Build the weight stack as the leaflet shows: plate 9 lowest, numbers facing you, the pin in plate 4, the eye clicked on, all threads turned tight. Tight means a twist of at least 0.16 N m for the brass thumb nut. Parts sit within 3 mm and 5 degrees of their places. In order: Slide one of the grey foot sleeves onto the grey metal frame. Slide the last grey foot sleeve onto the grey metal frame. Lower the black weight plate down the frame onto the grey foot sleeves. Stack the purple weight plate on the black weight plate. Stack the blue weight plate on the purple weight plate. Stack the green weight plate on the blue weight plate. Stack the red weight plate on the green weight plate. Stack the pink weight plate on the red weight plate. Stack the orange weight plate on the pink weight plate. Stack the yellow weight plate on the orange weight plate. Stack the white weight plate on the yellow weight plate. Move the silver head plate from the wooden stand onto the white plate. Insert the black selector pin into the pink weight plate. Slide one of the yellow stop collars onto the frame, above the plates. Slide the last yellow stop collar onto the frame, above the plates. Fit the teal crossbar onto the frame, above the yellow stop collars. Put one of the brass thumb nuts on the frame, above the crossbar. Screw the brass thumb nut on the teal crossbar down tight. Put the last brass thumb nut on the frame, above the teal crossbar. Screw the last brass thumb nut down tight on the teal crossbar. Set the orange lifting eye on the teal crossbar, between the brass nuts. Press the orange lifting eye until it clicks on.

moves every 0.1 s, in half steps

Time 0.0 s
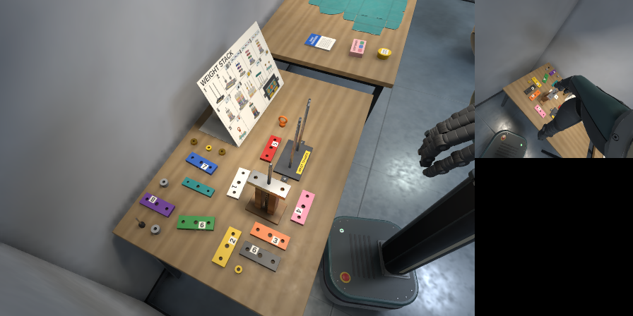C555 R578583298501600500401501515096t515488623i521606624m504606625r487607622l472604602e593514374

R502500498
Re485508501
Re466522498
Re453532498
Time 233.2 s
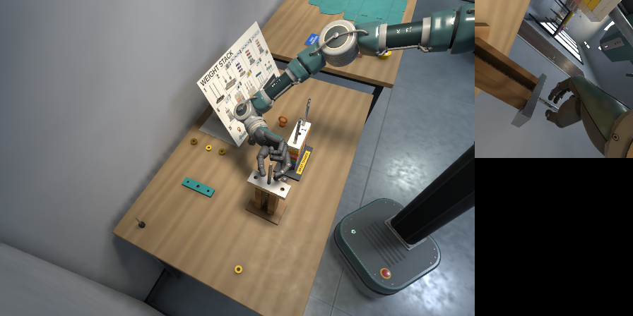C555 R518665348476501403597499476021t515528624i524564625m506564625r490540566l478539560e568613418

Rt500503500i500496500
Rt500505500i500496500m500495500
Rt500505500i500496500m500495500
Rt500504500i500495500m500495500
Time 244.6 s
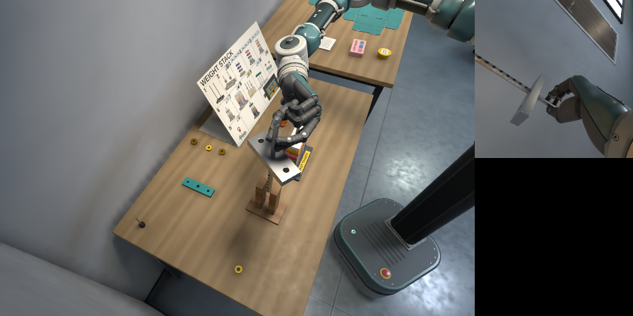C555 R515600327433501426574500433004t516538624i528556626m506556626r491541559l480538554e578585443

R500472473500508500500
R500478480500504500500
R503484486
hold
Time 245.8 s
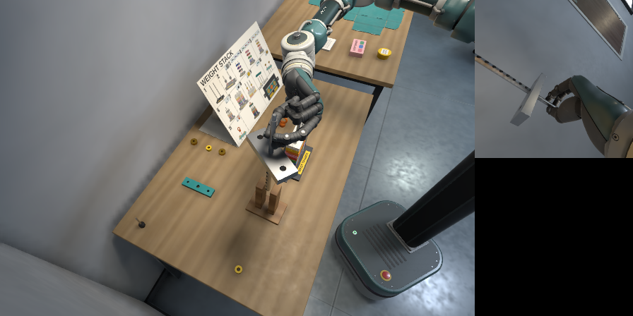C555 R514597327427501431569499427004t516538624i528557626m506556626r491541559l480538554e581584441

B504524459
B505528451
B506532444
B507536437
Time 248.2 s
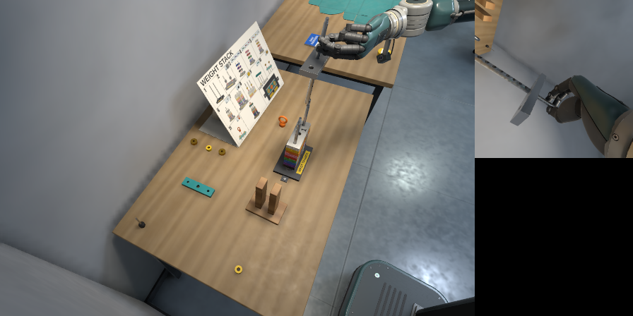C555 R548597395402501522478499402004t516538624i528557626m506556626r491541559l480538554e681584402

hold
hold
R501504494
R501516494
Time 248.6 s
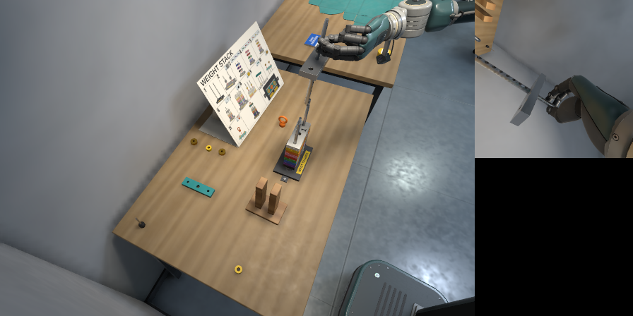C555 R548598394402501522478499402004t516538624i528557626m506556626r491541559l480538554e681584403

R499536496
R499552494
R499568494
R498574491500498500500
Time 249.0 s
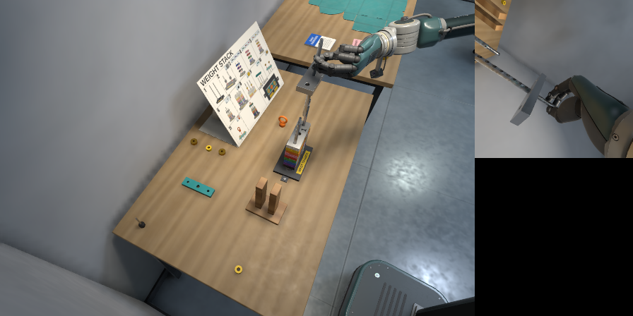C555 R548612394402502522478499402004t516538624i528556626m506556626r491541559l480538554e680590403

R498572491
R499560494
R501546494
R501534494
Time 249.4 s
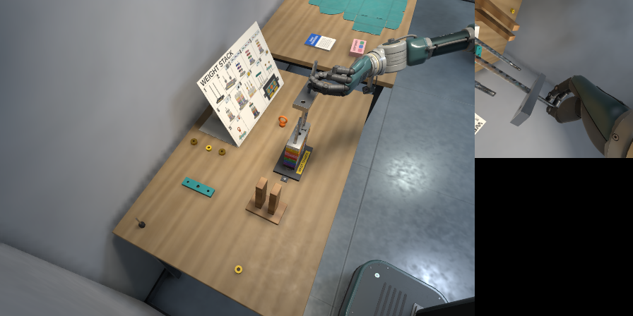C555 R547625393402502521479499402004t516538624i528556626m506556626r491541559l480538554e678597402

R499522494
R499512496
R501502496
hold
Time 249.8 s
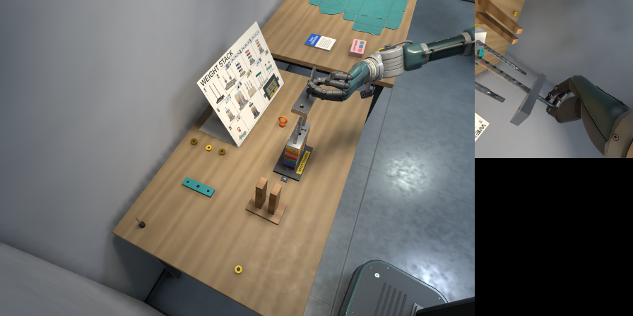C555 R547628393402502521479499402004t516538624i528557626m506556626r491541559l480538554e677599402

hold
hold
hold
hold
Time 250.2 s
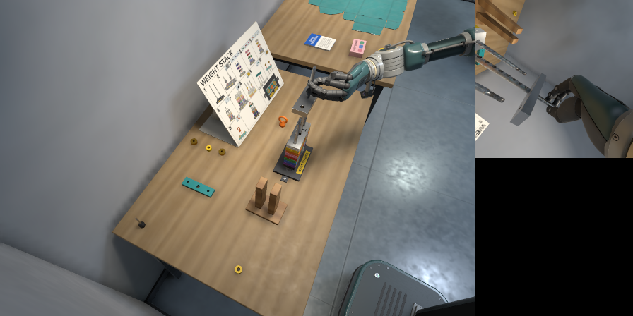C555 R547628393402502521479499402004t516538624i528557626m506556626r491541559l480538554e677599402

hold
R500500498502496500500
R502504502502492500500e485492503
R502506502500492500500
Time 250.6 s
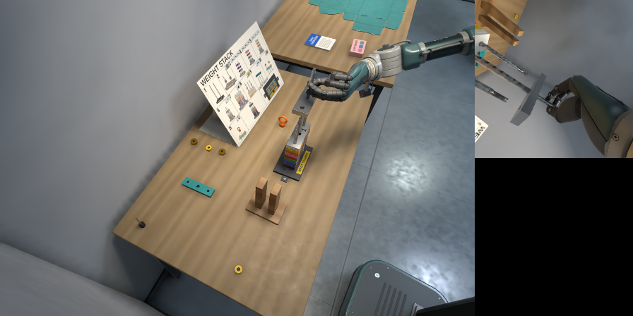C555 R547629394402502518482500402004t516538624i528557626m506556626r491541559l480538554e676598402

R500502502500494500500
hold
hold
hold
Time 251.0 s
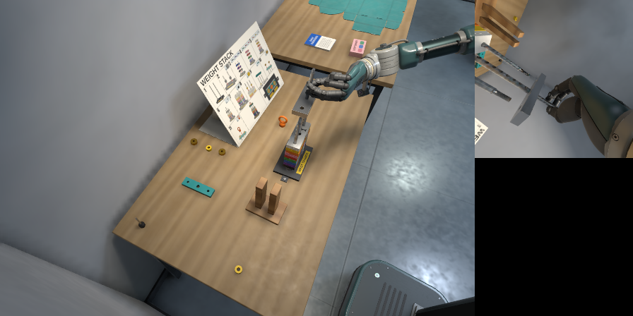C555 R547630394401502516484500401004t516538624i528557626m506556626r491541559l480538554e675598402

hold
hold
R501500496
R501504496
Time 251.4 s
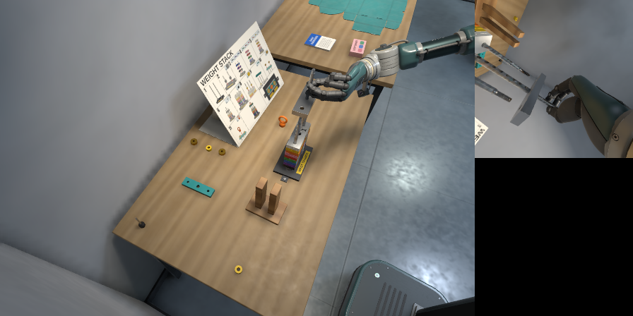C555 R547630394401502516484500401004t516538624i528557626m506556626r491541559l480538554e675598402

R501506496
R501506496
R501506494
R501504494
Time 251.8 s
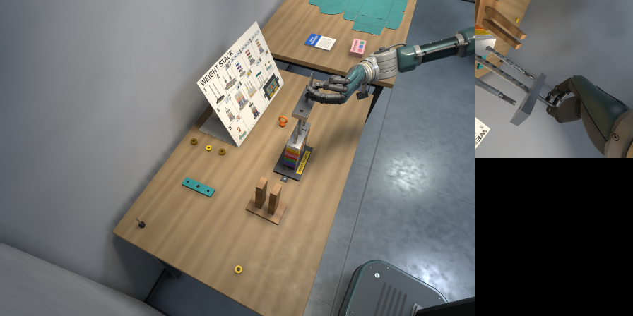C555 R547633394401502516484500401004t516538624i528557626m506556626r491541559l480538554e674599402

R501502494502500502500
R502504492
R501504494502500500500
R501504494
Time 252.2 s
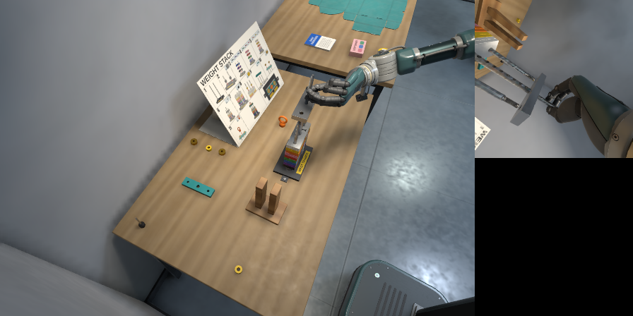C555 R547634393401501516484501401004t516538624i528557626m506556626r491541559l480538554e674600402

R501504496
R501506496
R501504496
R501502496
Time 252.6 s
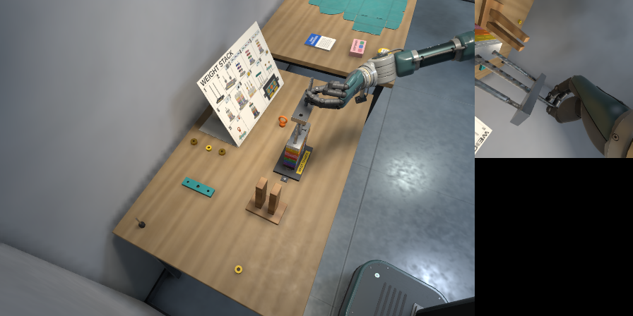C555 R547636393401501516484501401004t516538624i528557626m506556626r491541559l480538554e674601402

R501500496
hold
hold
hold
R501510496
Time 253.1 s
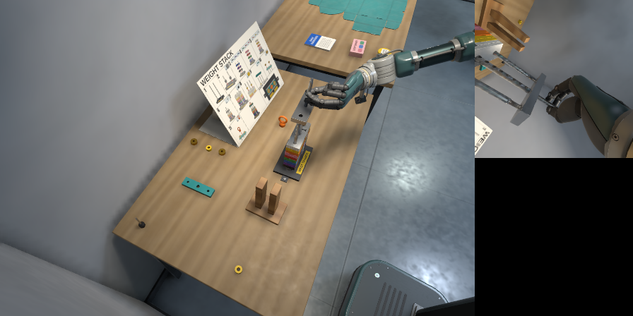C555 R547636393401501516484501401004t516538624i528557626m506556626r491541559l480538554e674601402

R501528496
R500548498
R500560498
R501566496
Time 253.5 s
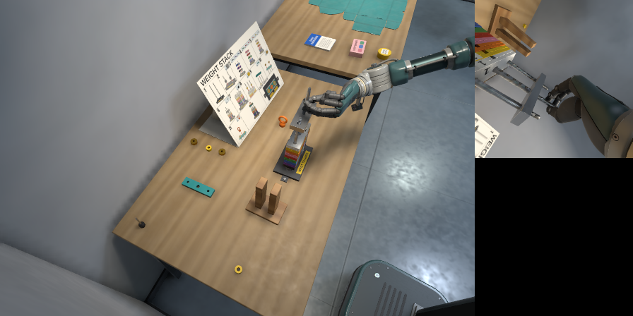C555 R547647393401501516484501401004t516538624i528557626m506556626r491541559l480538554e671607401

R503566497e475532492
R503562497
R501556496
R501540496
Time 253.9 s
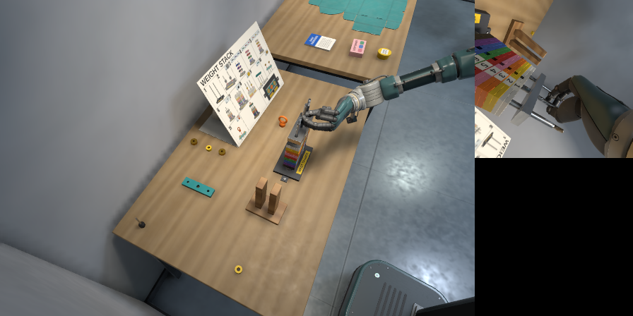C555 R548661393401501516484501401004t516538624i528557626m506556626r491541559l480538554e667614399

R501524496
hold
R501500496
hold
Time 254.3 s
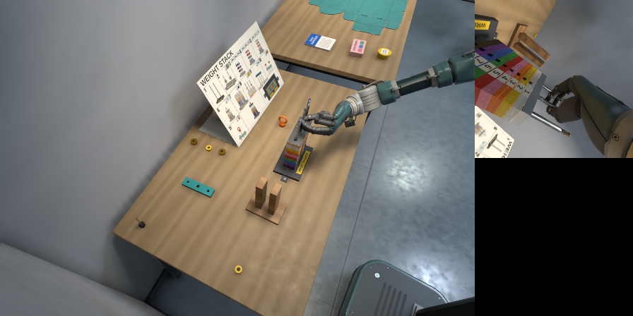C555 R548664393401501516484501401004t516538624i528557626m506556626r491541559l480538554e666616398

hold
R501502496t502524490i496489496m499489495l500499500
Rt501508497i499496499m500496498l499500500
Rt500499500i500501500m500501500l500501500
Rt500499500i500502500m500501500l501500500
Rt500499500i500502500m500502500l501500500
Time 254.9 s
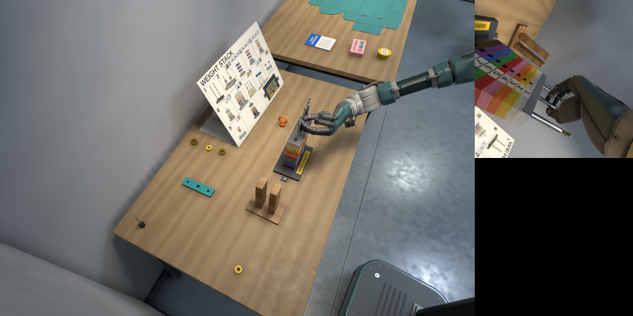C555 R548665393401501516484501401009t516535625i528559627m506558626r490541559l479538554e666616398

Rt500499500i500502500m500502500
Rt500495499i499506499m500505499r500500501l500500501
Rt500491500i499509499m500509500r500500503l500500502
Rt500493500i498507499m500507500r500500504
Ri497503500r499500504l500500502
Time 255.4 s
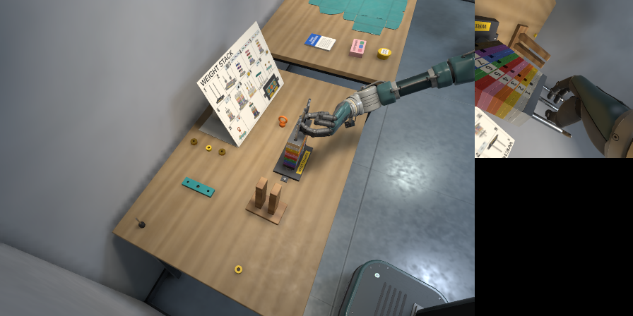C555 R548665393401501516484501401024t515528624i527567625m506567626r491541561l479538556e666616398

Rr499500503l500500502
Rr500500502
Rr500500502l500500501
Rt499499501l500501501
hold
Rr500500501l500501501
Rt499499500
R502498498
